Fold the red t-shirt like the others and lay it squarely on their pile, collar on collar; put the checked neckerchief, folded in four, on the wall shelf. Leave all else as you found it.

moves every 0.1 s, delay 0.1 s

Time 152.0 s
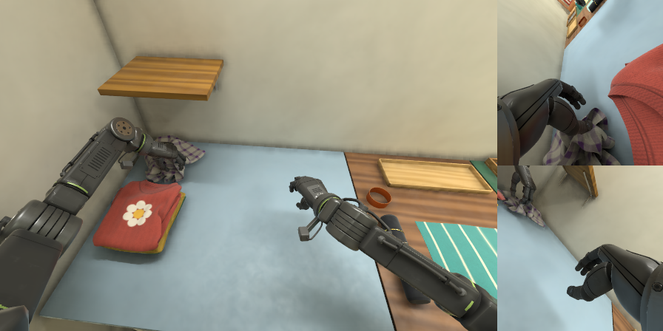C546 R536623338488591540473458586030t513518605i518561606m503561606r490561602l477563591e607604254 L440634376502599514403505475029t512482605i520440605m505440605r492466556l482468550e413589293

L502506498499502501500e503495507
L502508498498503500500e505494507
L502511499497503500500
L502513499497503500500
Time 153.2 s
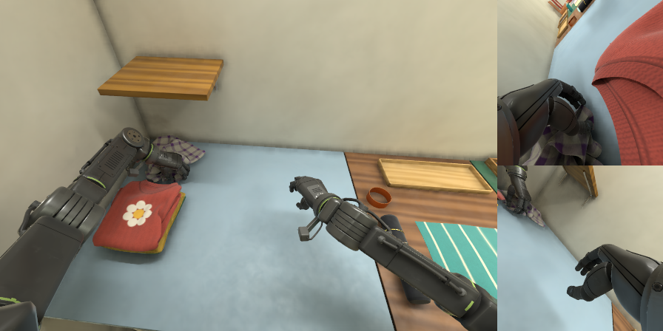C546 R536623338488591540473458586030t513518605i518561606m503561606r490561602l477563591e607604254 L441647376501600509402503482029t512482605i520440605m505440605r492466556l482468550e422587299

hold
hold
hold
Lt500497500i500503500m500503500
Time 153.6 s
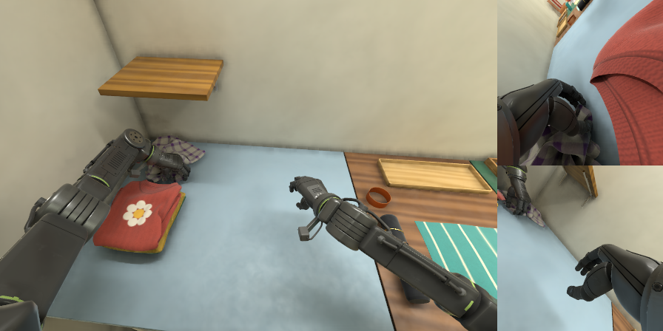C546 R536623339488591540473458586030t513518605i518561606m503561606r490561602l477563591e607604255 L441648377501600509402502482029t513482604i520440605m505440605r492466556l482468550e424587300

Lt499495500i500505500m500505500
Li500505500m500505500
L500502498t500495500i500505500m500505500
Lt500495500i500505500m500505500
Li500505500m500505500
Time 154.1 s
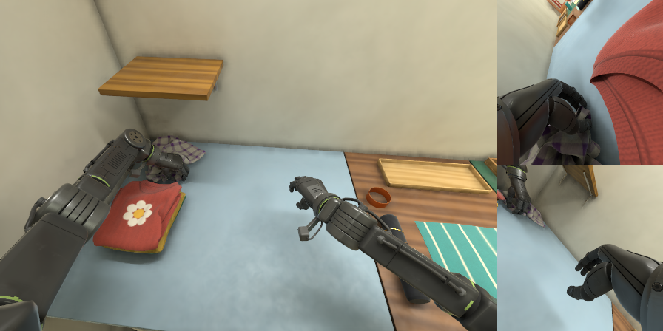C546 R536623339488591540473458586030t513518605i518561606m503561606r490561602l477563591e607604255 L441648377500600509402502482021t512479604i520445605m505445605r492466556l482468550e424587301

Lt501495500i500506500m500505500
Lt501495500i500506500m500505500
Lt501495500i500506500m500505500
Lt501495500i500506500m500506500
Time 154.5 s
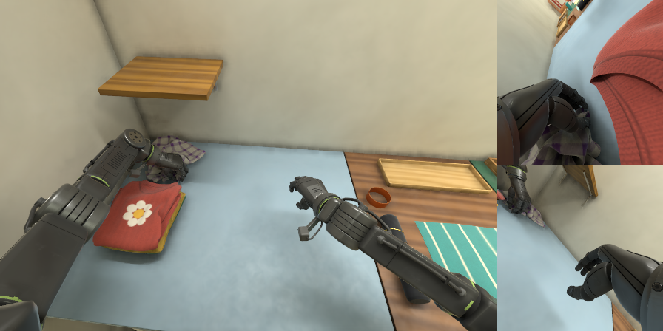C546 R535623338488591540473458586030t513518605i518561606m503561606r490561602l477563591e607604255 L441648377501600509402502482011t512474605i520451606m505451606r492466556l482468550e424587300

Lt500495500i500507500m500506500
Lt500494500i499507499m500506500
Lt500494500i499507498m500507499
Lt501496499i499505498m500503498
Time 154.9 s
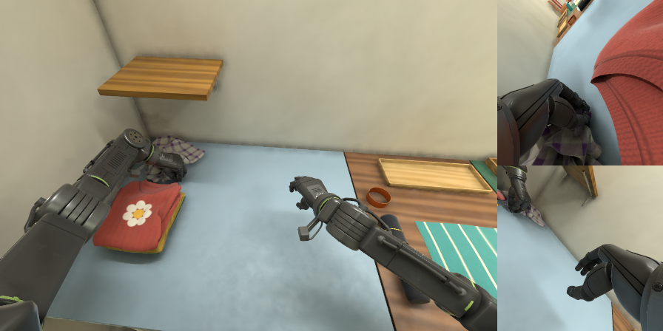C546 R535623338488591540473458586030t513518605i518561606m503561606r490561602l477563591e607604255 L441648377501600509402503482002t512471605i521456606m505456607r492466556l482468550e423587300

Lt503481492i496512495m499510494r500500499l500500499
Lt505466482i493518491m498518488r500500497l501500498
Lt508457473i491520488m497522485
Ll501500498
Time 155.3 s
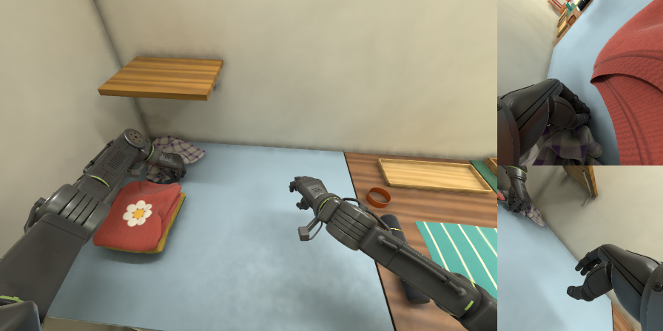C546 R535623338488591540473458586030t513518605i518561606m503561606r490561602l477563591e607604255 L441648377501600509402502482000t511470605i520461604m505458606r492466555l482467549e423587300

Lr500500498l501500498
Li492516490r500500498
Lr500500498l500500498
Lr499500498l500500498
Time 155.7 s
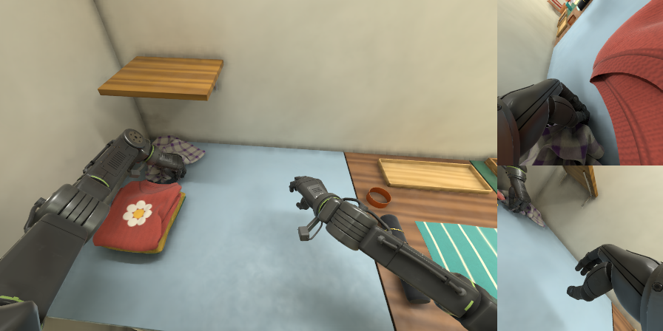C546 R536623338488591540473458586030t513518605i518561606m503561606r490561602l477563591e607604255 L441648377501600509402502482000t511466604i518467602m505457606r492466551l483467547e424587300

Li494512492r499500498l500500498
Lr500500498
Lr500499498l500499499
Ll500499499
hold
Lr500499499l500499499
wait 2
L503494498r500499499l500499499
L507487498
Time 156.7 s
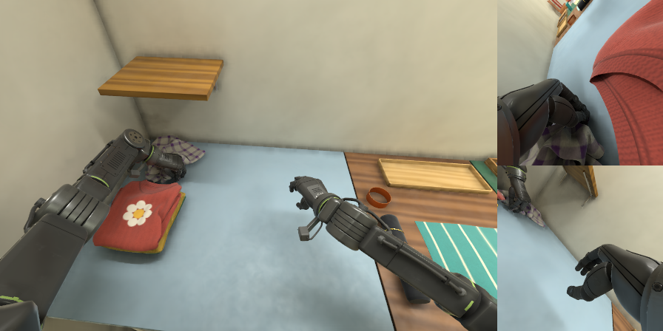C546 R536623338488591540473458586030t513518605i518561606m503561606r490561602l477563591e607604255 L441648377501600509402502482000t511466604i518467602m505457606r492465548l482466543e424587300

L511480498
L514477498500499499500
L518479498500498498500
L521481498500497497500
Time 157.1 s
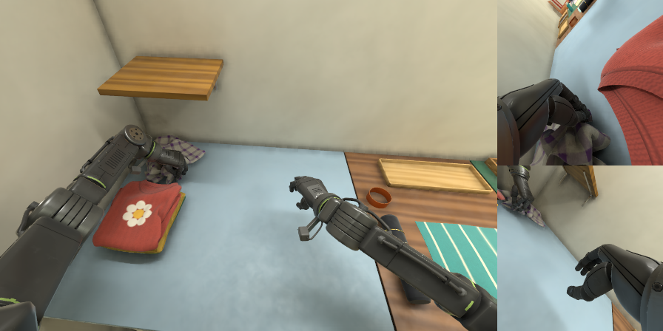C546 R536623338488591540473458586030t513518605i518561606m503561606r490561602l477563591e607604254 L443644376501600509402502482000t511465604i518467602m505456606r492464547l482465542e421588298

L524483499500496496500
L526484500500496496500
L527486500500496496500
L528488500500497496500
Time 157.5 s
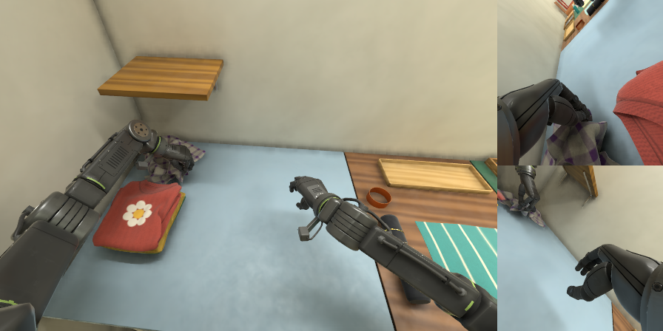C546 R536623338488591540473458586030t513518605i518561606m503561606r490561602l477563591e607604254 L451638376503600509403505478000t511465604i518467602m505456606r492464547l482465542e419589297

L528491500500497496500
L527494500500497497500e507501503
L525496501500497497500
L522497500
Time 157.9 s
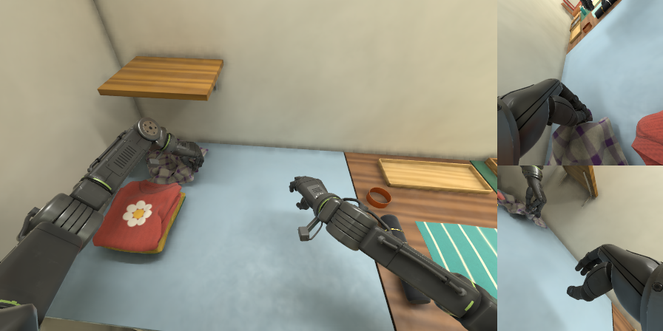C546 R536623338488591540473458586030t513518605i518561606m503561606r490561602l477563591e607604254 L459635377507599509404509475000t511465604i518467602m505456607r492464547l482465542e421590297

L516498500501498498500
Lm497524484
L503499499
hold
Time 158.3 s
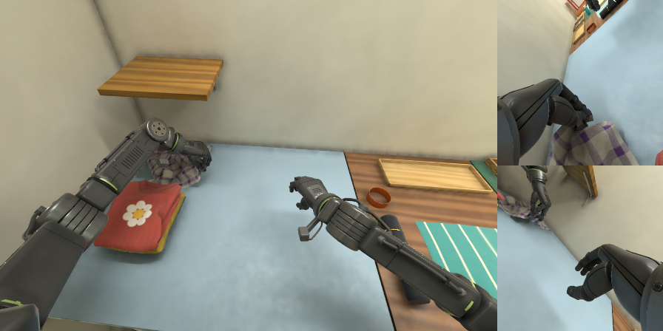C546 R535623338488591540473458586030t513518605i518561606m503561606r490561602l477563591e607604254 L465635377509599509405511472000t511465604i518467602m505456607r492464547l482465542e422590297

hold
hold
R507497492500498500500 L507498499500500499500
R513494484500497500500t500494500i500506500m500506500r500506500l500505500 L515496500500499498500
R521490476500495500500t500490500i500510500m500510500r500510500l500510500 L523494500500498497500
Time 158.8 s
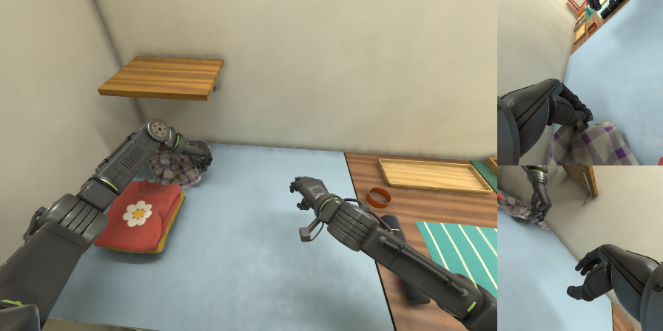C546 R536623337487591540472458586030t513518605i518561606m503561606r490561602l477563591e608603254 L466634377509599510405512472000t511464604i518467602m505456607r492464547l482465542e423591297

R526488471500494500500 L529493500500497497500
R530486467500493500500 L533492500500497496500
R533485464500492500500 L535492500500497496500
R535484462500491500500 L537491499500496495500
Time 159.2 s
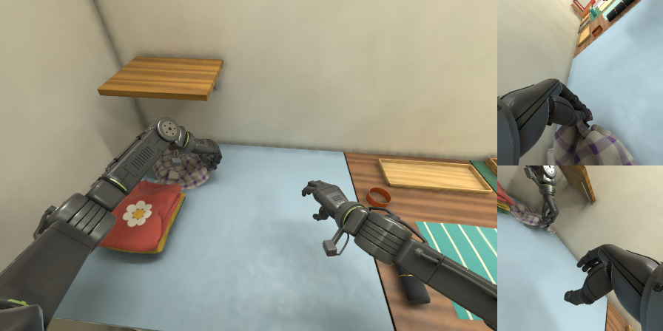C546 R544619328485591540466458584049t513509605i518570606m503570606r490571602l477572591e617595246 L475633378513599510406515469000t511464604i518467602m505456607r492464547l482465542e425591298

R537483460500491500500 L539490498500496495500
R538483459500491500500 L541490497500495495500
R538482458500491500500 L543489496500496494500
R536483459500491500500 L544488494500495494500
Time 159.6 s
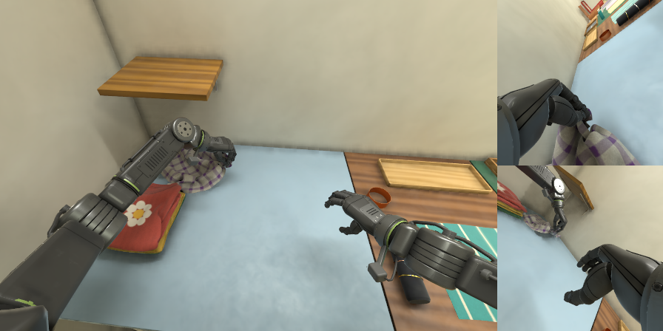C546 R556614316481590539459457580050t513508605i518570606m503571606r490571602l477572591e629576233 L488630378517598510408520465000t511464604i518467602m505456607r492464547l482465542e430593299

R533483460499490500500 L545488493500495494500
R531485460498490500500 L545487491501495494500e514504502
R531487462497491500500 L546487489502496494500e513504501
R529489465498493500500 L546486487502497494500
